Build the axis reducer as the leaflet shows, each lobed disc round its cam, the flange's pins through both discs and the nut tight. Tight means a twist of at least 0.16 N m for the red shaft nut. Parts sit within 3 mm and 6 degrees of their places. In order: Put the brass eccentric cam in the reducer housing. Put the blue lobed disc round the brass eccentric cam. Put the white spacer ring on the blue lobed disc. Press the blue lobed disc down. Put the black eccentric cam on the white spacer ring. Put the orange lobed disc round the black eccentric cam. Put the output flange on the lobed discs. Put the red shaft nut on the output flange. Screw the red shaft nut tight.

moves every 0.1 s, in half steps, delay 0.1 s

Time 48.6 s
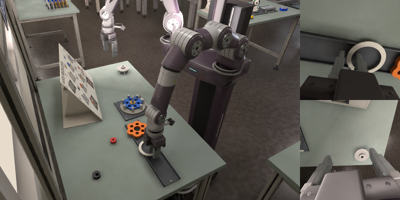C538 R444654561500600500440500580094e487541556 L507697408500600500452500588028e533578428

hold
hold
hold
hold
L502488500
L502476500
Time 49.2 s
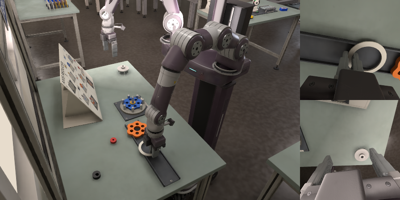C538 R444654560500600500440500580094e487541556 L507697408500600500452500588012e533578429

L502460502
L502450502
L502456500
L502472500
L502486500
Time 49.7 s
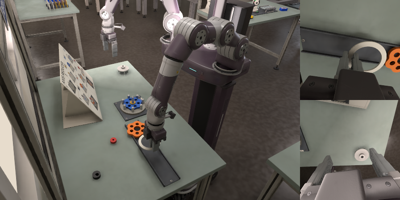C538 R444654561500600500440500580094e487541556 L508686408500600500452500588012e535569430

hold
hold
hold
B501502497
B504506486
B509512471
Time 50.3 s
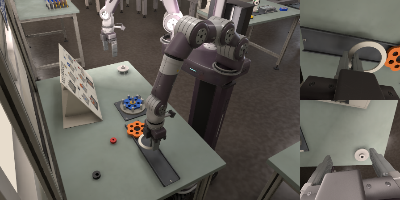C538 R444654561500600500440500580094e487541557 L507686408500600500453500588012e534569430

B514519457
B518524446
B522528437
B524530430
B525531427
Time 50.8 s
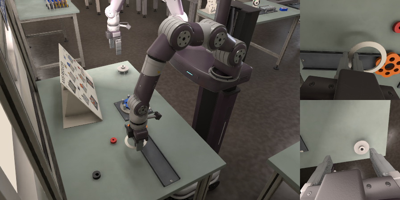C538 R453654570500600500456500590094e495541557 L485686408500600500471500596012e514569424

B524531428
B522528434
B520525441
B516521451
B512516464
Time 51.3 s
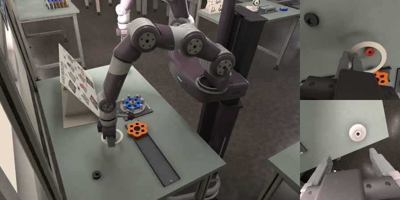C538 R467654579500600500480500598094e504541557 L458686414500600500495500600012e491569422

B507509479
hold
hold
hold
hold
